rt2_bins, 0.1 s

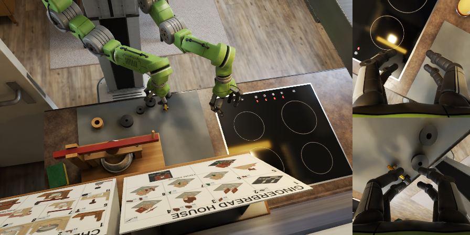R 422 150 75, -8 0 -100, -70 -72 5, 28, tips 18 -22 146, 18 22 146, -18 21 146, -18 -21 146. L 555 418 148, 40 18 -90, 43 -90 0, 61, tips 18 39 147, 18 -38 147, -18 -39 147, -18 38 147. Base. Camera 934 41 1057, -37 16 -91, 20 97 9

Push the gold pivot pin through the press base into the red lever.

0 129 132 128 127 132 151 209 128 122 130 128 137 131 128 138 131 128 118 131 128 128 128 128 128 128 132 128 128 128 128 128 128 128 128 128 128 128 128 128 128 128
